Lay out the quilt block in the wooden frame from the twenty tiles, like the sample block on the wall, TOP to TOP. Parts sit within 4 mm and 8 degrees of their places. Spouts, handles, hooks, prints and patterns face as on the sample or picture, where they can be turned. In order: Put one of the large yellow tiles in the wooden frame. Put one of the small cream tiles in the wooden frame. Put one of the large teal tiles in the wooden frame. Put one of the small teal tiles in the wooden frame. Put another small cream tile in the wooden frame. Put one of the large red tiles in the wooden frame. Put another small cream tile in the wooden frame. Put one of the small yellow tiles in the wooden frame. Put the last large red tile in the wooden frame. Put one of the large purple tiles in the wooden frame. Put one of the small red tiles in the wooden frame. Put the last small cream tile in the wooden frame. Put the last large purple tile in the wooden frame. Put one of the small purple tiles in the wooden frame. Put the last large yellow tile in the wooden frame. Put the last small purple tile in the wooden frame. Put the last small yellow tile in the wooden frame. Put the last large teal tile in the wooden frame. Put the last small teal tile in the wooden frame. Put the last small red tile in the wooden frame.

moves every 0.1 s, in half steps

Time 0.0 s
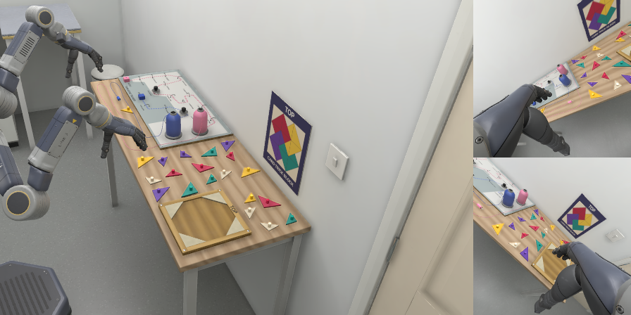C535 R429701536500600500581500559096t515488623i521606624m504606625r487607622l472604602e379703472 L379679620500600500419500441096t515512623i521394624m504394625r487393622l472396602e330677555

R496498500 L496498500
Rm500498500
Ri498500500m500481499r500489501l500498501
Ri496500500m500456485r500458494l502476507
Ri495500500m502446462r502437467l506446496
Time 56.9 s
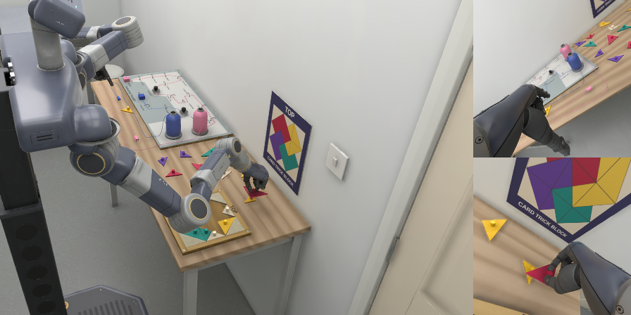C535 R533753560501600500594499535001t515535624i516558625m507544567r490542559l479540554e485709476 L375717667500600500411500455072t515512623i515394624m506456574r490460566l479461560e417645634

R389496481500490502500e470532462
R391502479500490502500e464536466
R393506477500490502500e460536469
R403510480500492502500e462532473
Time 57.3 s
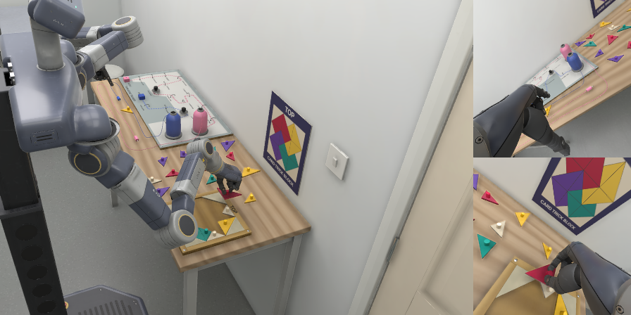C535 R510753556500600500591500541001t515535624i516558625m507544567r490542559l479540554e477717468 L375717667500600500411500455072t515512623i515394624m506456574r490460566l479461560e417646634

R419514483500494500500e463526480
R443520486498494500500
R462522492
R482514495500498502500
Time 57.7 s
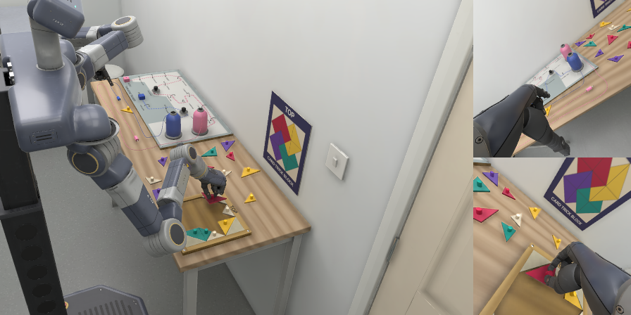C535 R499757554500600500590500544001t515535624i516558625m507544567r490542559l479540554e470722464 L375717667500600500411500455072t515512623i515394624m506456574r490460566l478461560e417645634

hold
hold
R500514498500504502500
R500530498500508502500
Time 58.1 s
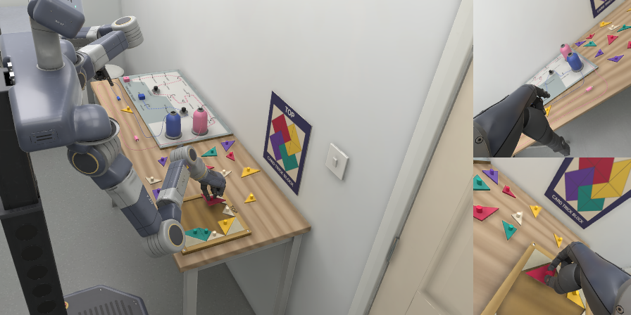C535 R499760554499600500590501543001t515535624i516558625m507544567r490542559l479540554e469722464 L375717667500600500411500455072t515512623i515394624m506456574r490460566l478461560e417645634

R498532498500506502500
R498526500
R504514502
R506506504
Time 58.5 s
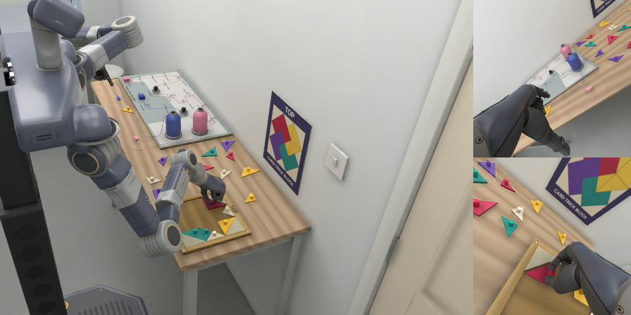C535 R500764554499600500591502541001t515535624i516558625m507544567r490542559l479540554e467724465 L375717667500600500411500455072t515512623i515394624m506456574r490460566l478461560e417645634

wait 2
R500500498
hold
Rt501505499i500496499
Rt500502500i500499500
R500502498t500499500i500501500
Rt500498500i500502500
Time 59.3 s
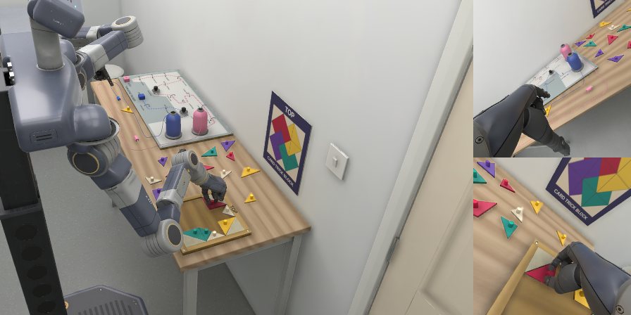C535 R500765555499600500591501541003t515534625i516558625m507544567r490542559l479540554e468724466 L375717667500600500411500455072t515512623i515394624m506456574r490460566l479461560e417645634

Rt500497500i500503500
Rt500496500i499505500
R498498498t500489499i499512500m500500502r500500502l500500502
R498484498t501489499i499513500m500501504r500500503l500499504
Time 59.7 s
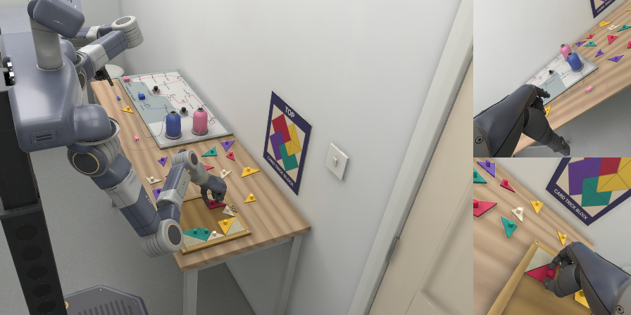C535 R500765555498600500591502541015t515526624i515567625m507544568r490541561l479540555e467724466 L375717667500600500411500455072t515512623i515394624m506456574r490460566l479461560e417645634

R496468500t500494500r499500503l500499504e516490505
R487454511500504498500t500499500i500501500m500500502e523488520
R474448526500506498500t500502500i500497500m500499504r500500502l500500502e525488540
R455460545500508500500r500500502e522488562
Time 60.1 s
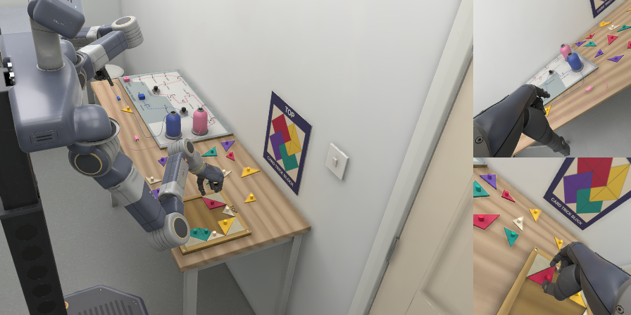C535 R496755559499600500592501538019t515523624i515570625m507544573r490541564l478539559e471722470 L375717667500600500411500455072t515512623i515394624m506456574r490460566l479461560e417645634

R440474560500508500500e517490577
R430486565500508500500r500499501e508492585
R424494561500510500500r500499501e498492584
R418498553500510498500e489492579
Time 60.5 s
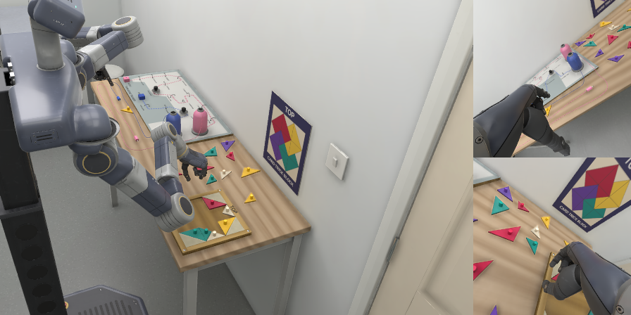C535 R481752573499600499595501531018t515524624i515570625m507544574r490541565l478539559e473720488 L375717667500600500411500455072t515512623i515394624m506456574r490460566l478461560e417645634

R415500546502508498500e483494575
R409500538502508500500r500500501e477496571
R406502530500508500500e470496566
R404506524500508500500e464496562
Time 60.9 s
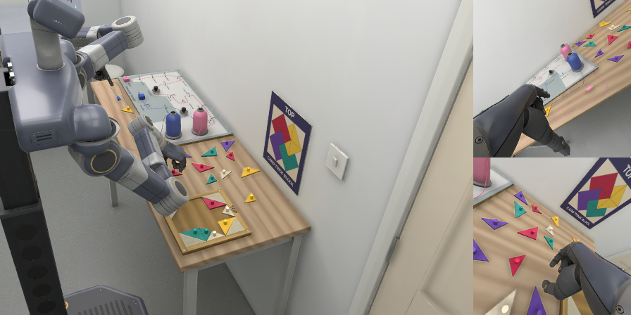C535 R461753581500600500597500526018t515524624i515570625m507544574r490540566l478539559e468719503 L375717667500600500411500455072t515512623i515394624m506456574r490460566l478461560e417645634

R407510518500508500500
R417516513500506500500
R431520509502506500500
R454524505
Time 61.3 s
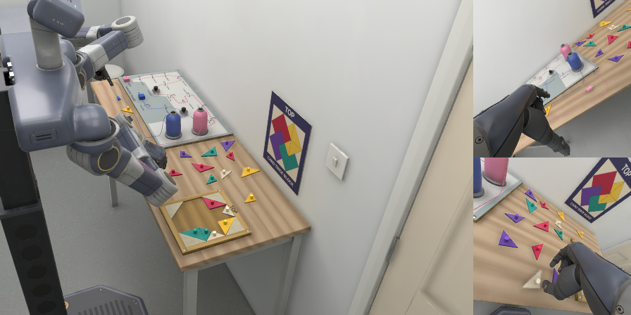C535 R444757585500600500598500520018t515524624i515570625m507544574r490540566l478539559e459719513 L375717667500600500411500455072t515512623i515394624m506456574r490460566l478461560e417645634

R474524500500502500500
R488516497
hold
hold
hold
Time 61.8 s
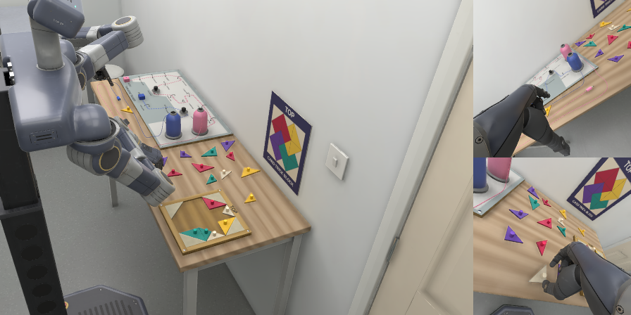C535 R442760585500600500598500520018t515524624i515570625m507544574r490540566l478539559e457720514 L375717667500600500411500455072t515512623i515394624m506456574r490460566l479461560e417645634

R500510498t500507500i500493500
R500524498t500511500i500489500
R500528496t500511500i501489500
R500524496t500503499i500497499r500500499
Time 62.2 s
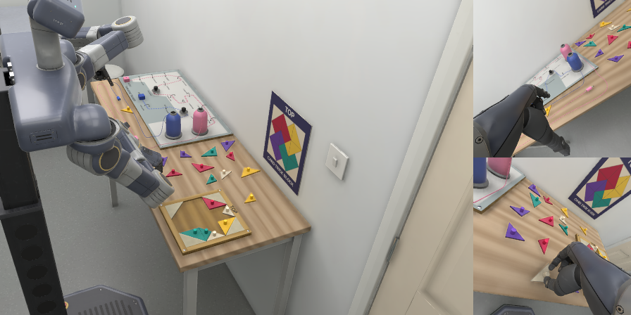C535 R442764585500600500598500520003t515534624i516560625m507544574r490540566l478539559e456721513 L375717667500600500411500455072t515512623i515394624m506456574r490460566l478461560e417645634

R498514498t500501500i500498500r500499500
Ri500498500
Rt501505499i501494499m500500498r500500498l501500498
Rm500500497r500500497
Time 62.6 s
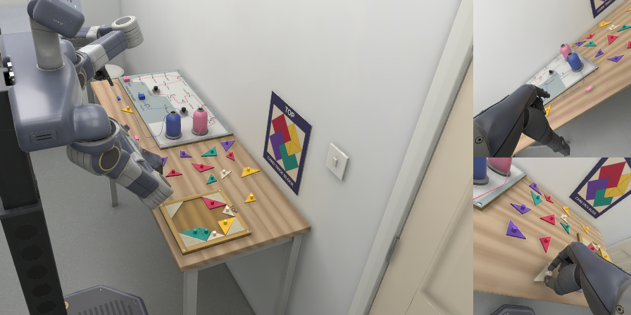C535 R442766585500600500598500520002t515534624i516558625m507544573r490540566l478539559e456721512 L375717667500600500411500455072t515512623i515394624m506456574r490460566l478461560e417645634

Rt501506498i501495498m500500497r500500497l501500497
Rt500505499m500500497r500500497
R500496496m500500497r500500497l500500498
R500484498m500500497r500501498l500501498
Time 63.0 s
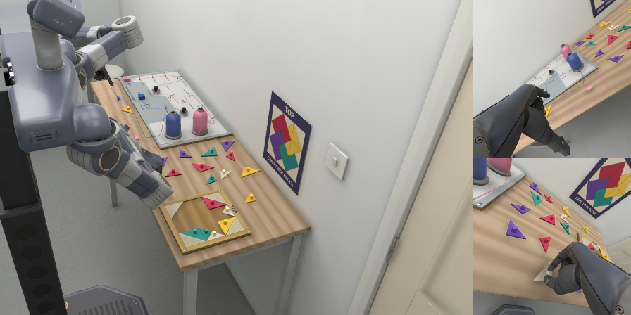C535 R442766585500600500598500520001t515535624i516558625m507544569r490540562l479540556e456721512 L375717667500600500411500455072t515512623i515394624m506456574r490460566l479461560e417645634

R502468498e511490509
R514454495500494502500e524488502
R533448492500484502500m500500498r500501499l500500499e533490486
R557458488500476500500e545494463
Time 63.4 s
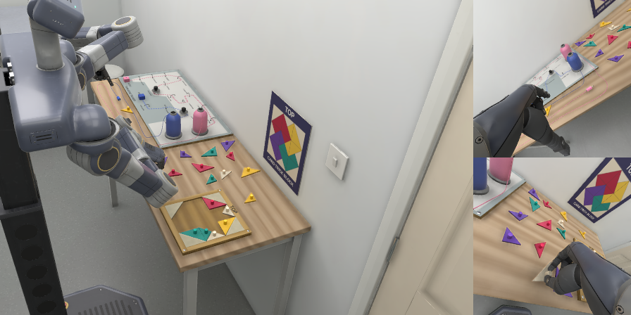C535 R445757584499600500597501525001t515535624i516558625m507544567r490541560l479540554e460719512 L375717667500600500411500455072t515512623i515394624m506456574r490460566l479461560e417645634

R579472481502472500500e550498443
R588484474500472500500e549502425
R587492464500470500500e540504414
R579498453500468500500e533506402
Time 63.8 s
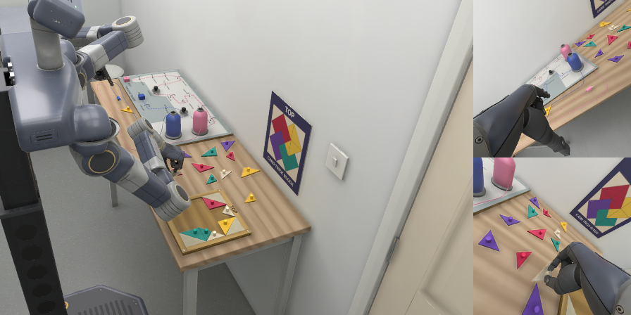C535 R464753579499600500589501546001t515535624i516558625m507544566r490541560l478540554e470720496 L376717667500600500411500455072t515512623i515394624m506456574r490460566l478461560e417645634

R574500441500468500500e521506393
R565502430500470498500e510504386
R555504423500472500500e500502386
R543508425500474500500e495496395
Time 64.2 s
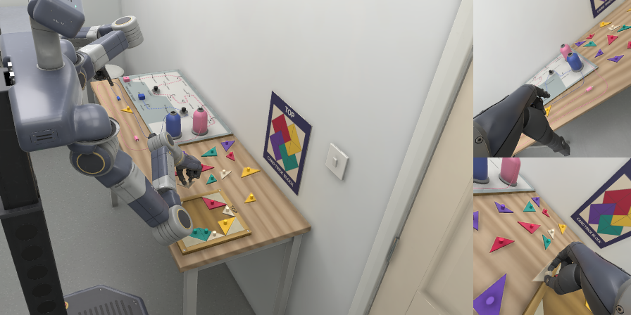C535 R478754565499600500576500565001t515535624i516558625m507544566r490541560l478540554e473720472 L375717667500600500411500455072t515512623i515394624m506456574r490460566l479461560e417645634

R534512434500478500500e494490411
R523516451500484500500
R514518469500490500500
R507512484500494500500
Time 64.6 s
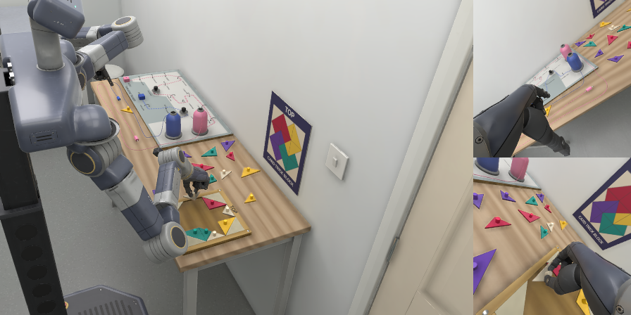C535 R483757555499600500567500575001t515535624i516558625m507544566r490541560l478540554e471719457 L375717667500600500411500455072t515512623i515394624m506456574r490460566l478461560e417645634

hold
hold
hold
R500510500500504498500
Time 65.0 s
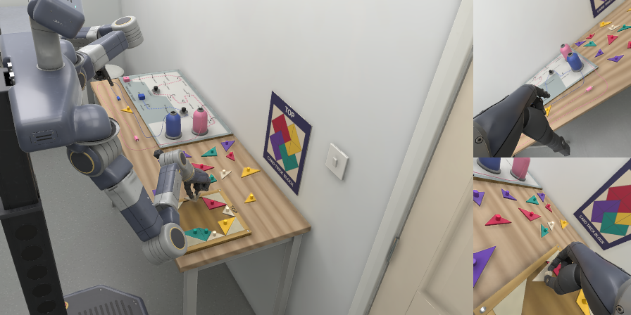C535 R484758555500600500566500575001t515535624i516558625m507544566r490541560l478540554e471719456 L375717667500600500411500455072t515512623i515394624m506456574r490460566l478461560e417645634

R500524502498508498500
R498528502498506498500
R496524500
R498516502t501506498i500496499r500501499
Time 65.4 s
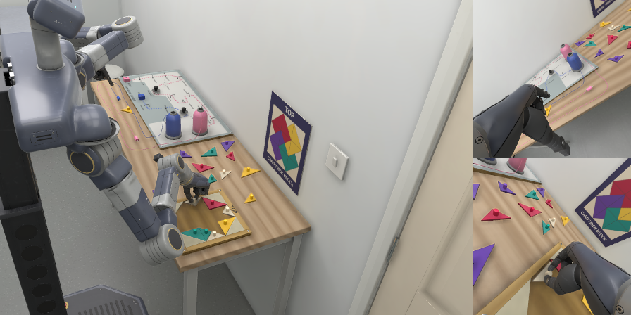C535 R484764555501600499569500573001t515535624i516558625m507544566r490541560l478540554e469721457 L375717667500600500411500455072t515512623i515394624m506456574r490460566l478461560e417645634

R499506508
hold
hold
hold
R500500498t501503499i501496499
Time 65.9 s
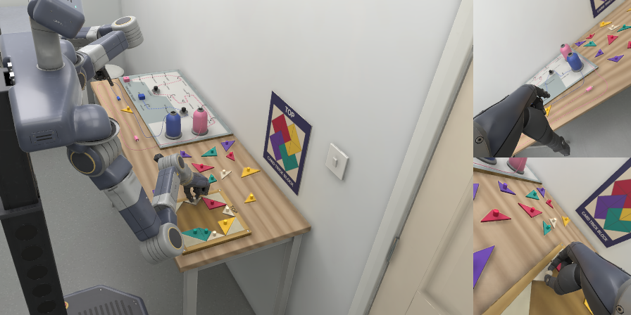C535 R484764557501600499569500573001t515536624i516558625m507544566r490542559l478540554e469721459 L375717667500600500411500455072t515512623i515394624m506456574r490460566l478461560e417645634

Rt500501500i500499500
Rt500499500i500501500
R498500498t500498500i500502500
Rt500497500i499504500
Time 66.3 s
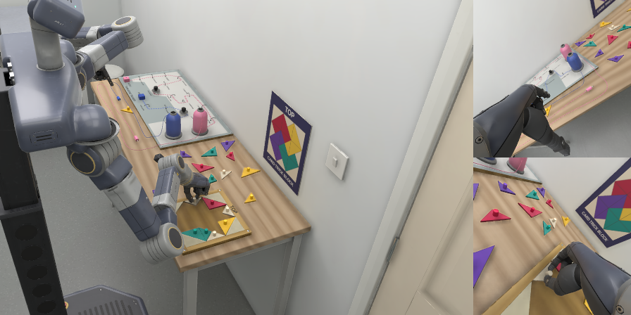C535 R484764557501600499569500573004t515533624i516560625m507544566r490542559l478540554e469721459 L375717667500600500411500455072t515512623i515394624m506456574r490460566l478461560e417645634

R498498498t500496500i499505500
R498482498t500492500i499509500m500499503r500499503l500500502
R504464498500502500500m500499505r500498503
R526454504498510498500t500495500m499500505r500498504e526488524
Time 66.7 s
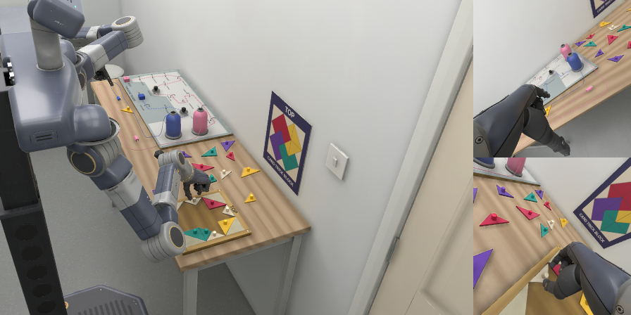C535 R485759557501600499570500572015t515526624i515569625m507543570r490540562l478540555e470721459 L375717667500600500411500455072t515512623i515394624m506456574r490460566l478461560e417645634

R549456513496518496500m499500505r500499503l500500502e535482540
R577466523494524494500m500500502e541476553
R596480526492528493500m500500502r500500502l500500502e544470559
R602490527492530493500e542468561
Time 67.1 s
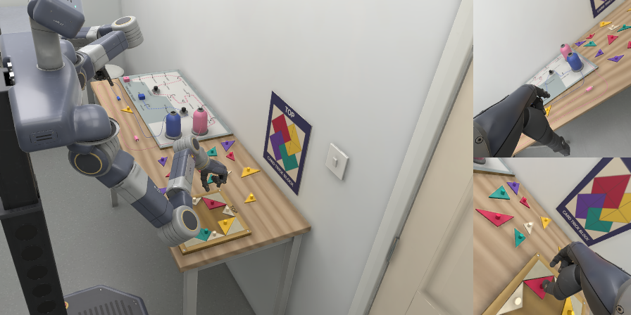C535 R503753562504600493582500557017t515524624i515570625m506543573r490540565l478540558e478716470 L375717667500600500411500455072t515512623i515394624m506456574r490460566l478461560e417645634

R605494525492530493500r500500502l501499502e536466563
R607500521492530493500l501499502e532464564
R605504517490532493500e528460566
R594512510490530495500
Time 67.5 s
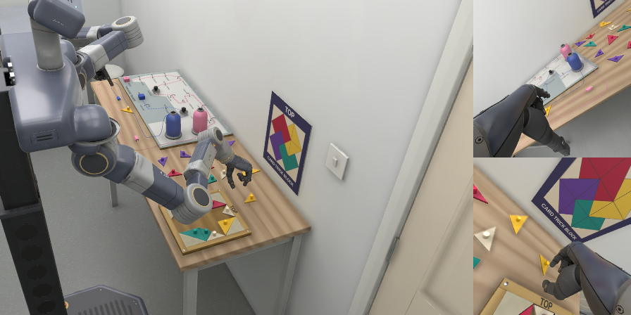C535 R526754567505599485593500537017t515524624i515570625m506543574r490540566l479539560e486708484 L375717667500600500411500455072t515512623i515394624m506456574r490460566l478461560e417645634

R578518507492526495500
R552526503494518496500
R530528500496512496500
R512518495
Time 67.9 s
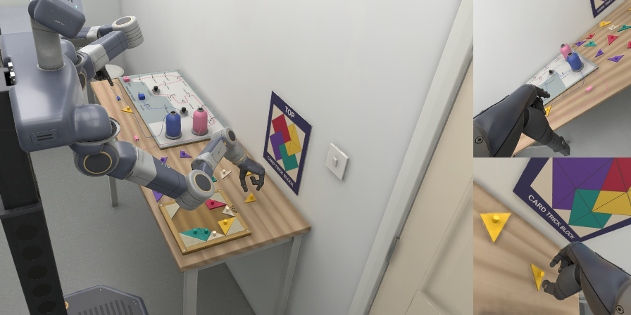C535 R536759568505598480597500525017t515524624i515570625m506543574r490540566l479539560e486704494 L375717667500600500411500455072t515512623i515394624m506456574r490460566l478461560e417645634

R502506494500502498500
hold
hold
R498514498t500503500i500495500
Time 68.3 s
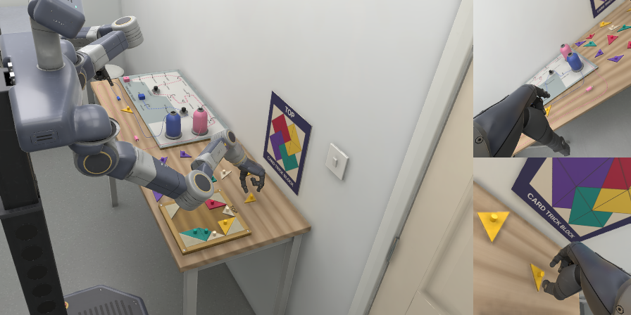C535 R536760568505598480597500524017t515524624i515570625m506543574r490540566l479539560e486704495 L375717667500600500411500455072t515512623i515394624m506456574r490460566l478461560e417645634

R500530498500500502500t500511500i501488500
R500532498i501488500
R498524498500500500500t500508500i501494500
R498514498t500503500i500497500
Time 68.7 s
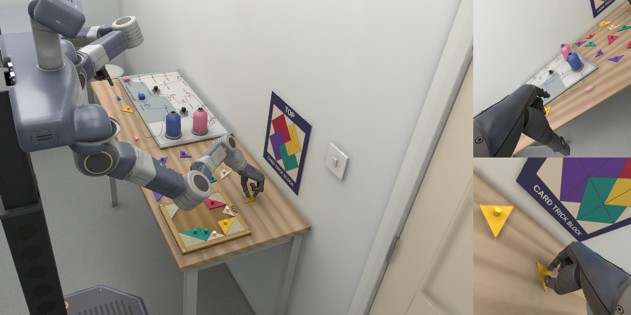C535 R536766568504598480597501524002t515534624i516559626m506543574r490540566l479539560e484705496 L375717667500600500411500455072t515512623i515394624m506456574r490460566l478461560e417645634

Rt500499500i500497499
Rt500503499i501492498m500500498r500501498l500500498
Ri501493498m500500497r500500497
Rt501506498m500500497r500500497l500500497
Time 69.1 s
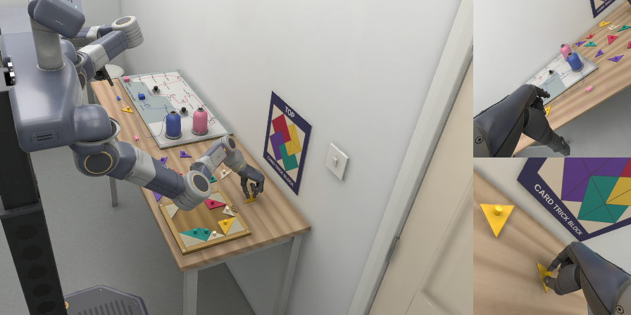C535 R536766568505598480597500524002t515533624i516556625m506543571r490540564l479539558e484706496 L375717667500600500411500455072t515512623i515394624m506456574r490460566l479461560e417645634

Rt501507498m500500497r500500497
R498496496m500500497r500500497l501500498
R498480496t501506499m500500497r500500497l500501498
R498466498500498500500
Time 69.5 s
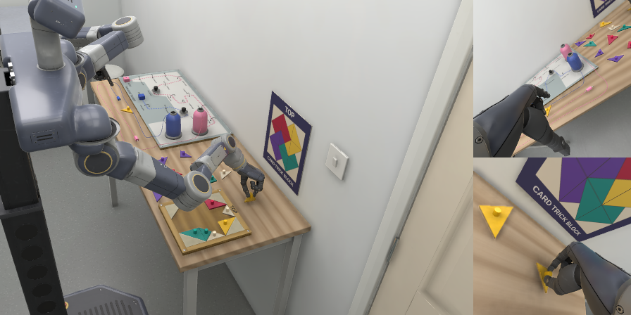C535 R536764568505598480597500525001t515534624i516557625m506544568r490540561l479540555e485706495 L375717667500600500411500455072t515512623i515394624m506456574r490460566l478461560e417645634

R498464498500490500500e513488487
R496470494500478500500m500501499r499501499l500500499e514492475
R495474492500468500500e508500462
R491480487500464500500e507504456
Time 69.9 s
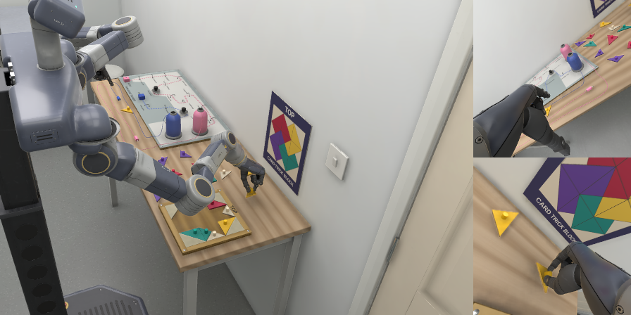C535 R535758567509598481591500542002t515534625i516557625m506544567r490541560l478540554e487704490 L375717667500600500411500455072t515512623i515394624m506456574r490460566l479461560e417645634

R487484485500462500500e505504452
R485484483500462500500
R483488481502462500500
R481492481502462500500
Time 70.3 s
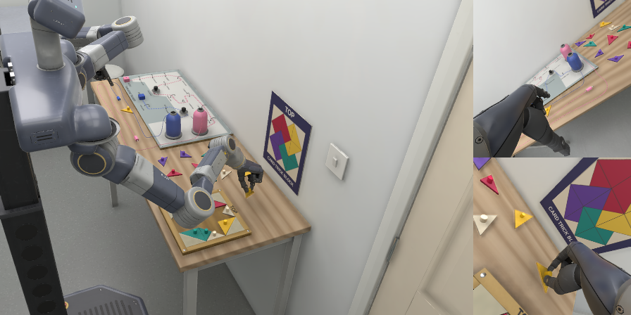C535 R532755564514598484575500566002t515534625i516557625m506545567r490541559l478540554e487706479 L375717667500600500411500455072t515512623i515394624m506456574r490460566l478461560e417645634

R483492481500462500500
R483492479500462502500
R481494479500462502500e501492456
R481496479500462500500
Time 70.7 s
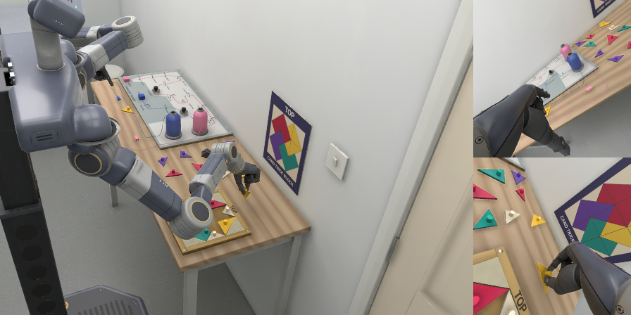C535 R528754560518598489553500585002t515534625i516557625m506545567r490541559l478540554e487706468 L375717667500600500411500455072t515512623i515394624m506456574r490460566l478461560e417645634

R483496479500462500500
R483498479500462500500
R483498479500462500500
R483498479500462500500
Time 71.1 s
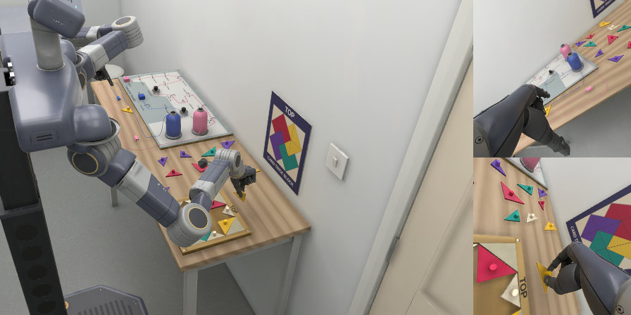C535 R525753556521598494527500596002t515534625i516557625m506545567r490541559l478540554e486704460 L375717667500600500411500455072t515512623i515394624m506456574r490460566l478461560e417645634

R483498479500462500500
R481500479500460502500
R481498479500460502500e503484480
R483498479500462500500e503486484
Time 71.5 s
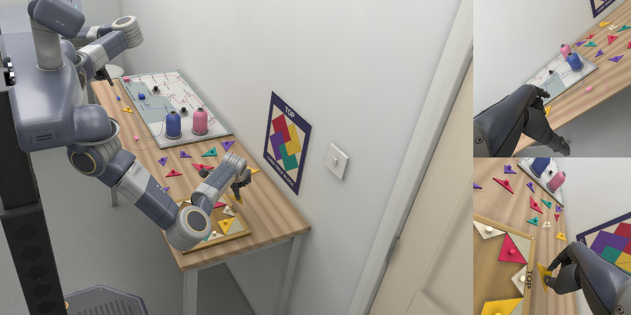C535 R522753552521598500498500600002t515534625i516557625m506545567r490541559l478540554e486702455 L375717667500600500411500455072t515512623i515394624m506456574r490460566l478461560e417645634

R483500479500462500500
R483500479500462500500
R483500479500462500500
R483500479500460500500
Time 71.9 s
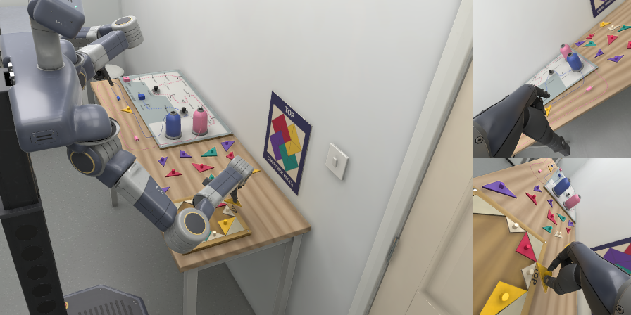C535 R518753548520598506469500595002t515534625i516557625m506545567r490541559l478540554e485701452 L375717667500600500411500455072t515512623i515394624m506456574r490460566l479461560e417645634

R483500481500460500500
R483500481500462500500
R483502481500462500500
R483502479500462500500e510490507
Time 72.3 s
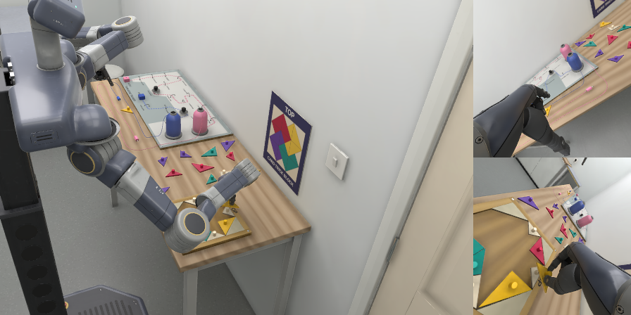C535 R514754545518598512443500582002t515534625i516557625m506545567r490541559l478540554e485701452 L375717667500600500411500455072t515512623i515394624m506456574r490460566l478461560e417645634

R483502479500462500500
R485504479500462500500
R485506481500462502500
R485506483498462500500
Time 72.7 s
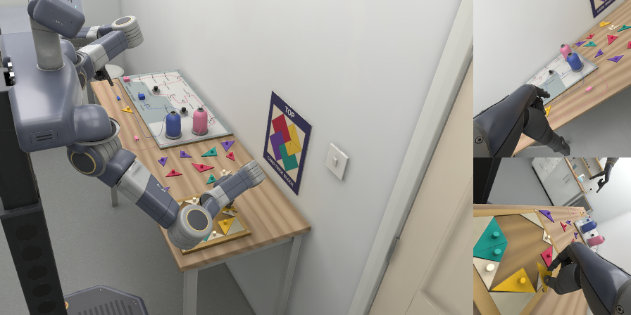C535 R511755541513598516422500563002t515534625i516557625m506545567r490541559l478540554e487700454 L375717667500600500411500455072t515512623i515394624m506456574r490460566l478461560e417645634

R487508485498466500500
R489510487500470500500
R493508491500478500500
R496506494500486500500
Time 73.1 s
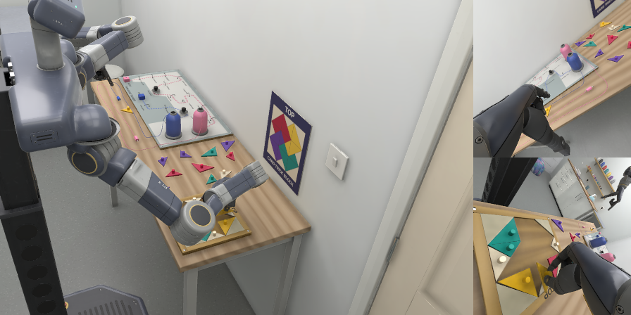C535 R509757539510598518411500546002t515534625i516557625m506545567r490541559l478540554e488699457 L375717667500600500411500455072t515512623i515394624m506456574r490460566l479461560e417645634

R498504496500492500500
hold
hold
hold
R498512498498502500500e504498504
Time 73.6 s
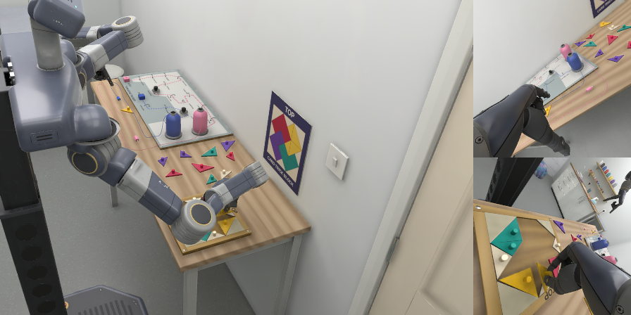C535 R509757539509598519410500544002t515534625i516557625m506545567r490541559l478540554e489699458 L375717667500600500411500455072t515512623i515394624m506456574r490460566l478461560e417645634

R498526500e501502508
R498530500500502500500
R498526498
R506516498
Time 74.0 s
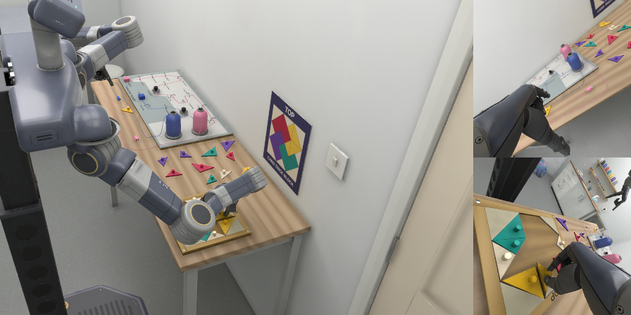C535 R509763539509598518411501545002t515534625i516557625m506545567r490541559l478540554e488701459 L375717667500600500411500455072t515512623i515394624m506456574r490460566l479461560e417645634

R512506499
R510500499
hold
hold
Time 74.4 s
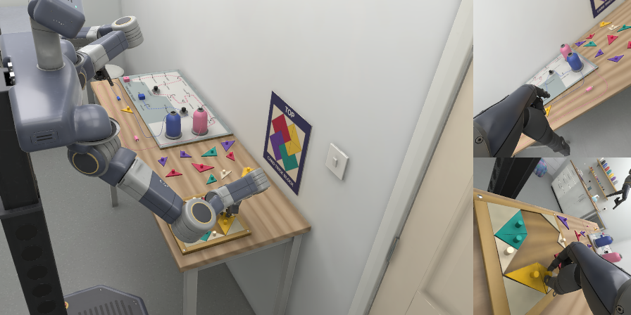C535 R511764539509598518411500545002t515534625i516557625m506545567r490541559l478540554e489700460 L375717667500600500411500455072t515512623i515394624m506456574r490460566l478461560e417645634

hold
R498500498t500503499i500498499 Lt500492502i500508502
R498502498t500501500i500499500 Lt500488502i500511502
Rt500498500i500501500 Lt500489501i500513501
Rt500497500i500503500 Lt500490500i500511500
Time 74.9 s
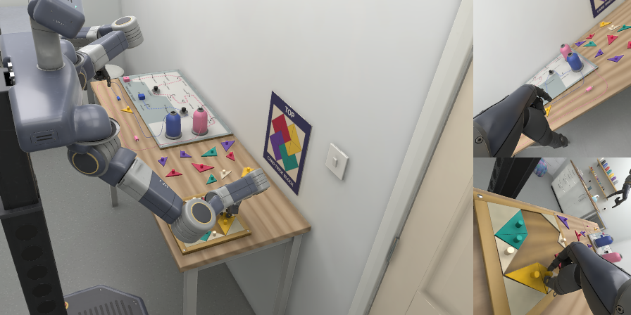C535 R511765539509598518411501545004t515532625i516558626m506545567r490541559l478540554e489701460 L375717667500600500411500455053t515500625i515408626m506456574r490460566l478461560e417645634

Rt500496500i499504500 Lt500491499i500510499
R498496498t500493500i499509500m500500502r500500502l500500501 Lt500490500i500511500
R498482498t500493500i499510500r500499503l500499503 Lt500489500i500512500
R500466496500502500500m500500502l501499504 Lt500489500i500512500
